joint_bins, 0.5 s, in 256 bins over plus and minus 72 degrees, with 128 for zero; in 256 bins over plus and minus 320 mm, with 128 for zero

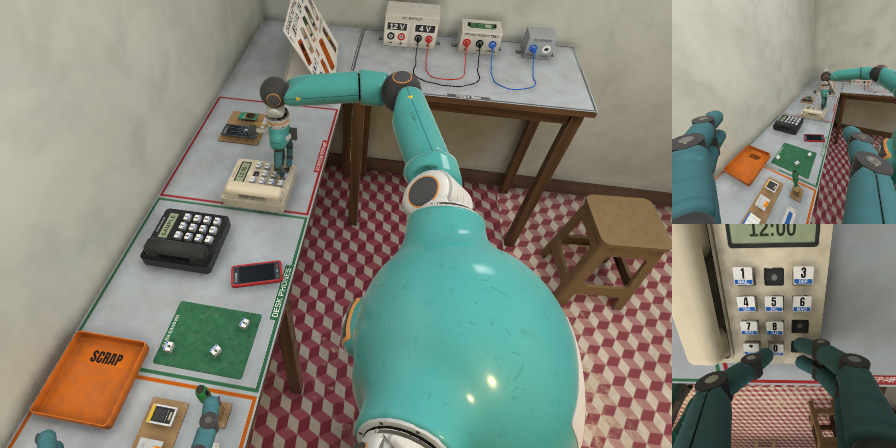R joints 74 92 -53 89 -82 85 -83, 494 -467 63, -1 3 -100, 16 -99 -3, 23, tips 0 -21 145, 12 19 146, -12 20 147. L joints 42 63 63 129 -60 87 -91, 326 286 421, 57 -81 -17, -82 -55 -14, 126, tips 0 75 145, 12 -74 147, -12 -74 147. Torso joints 412. Base. Camera 103 334 879, 18 -61 -77, -96 -29 0

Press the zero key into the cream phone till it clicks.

128 127 126 133 117 127 134 48 128 128 128 128 129 128 128 128 128 128 128 128 128 128 128 128 255 128 128 128 128 128 128 128 128 128 128 128 128 128
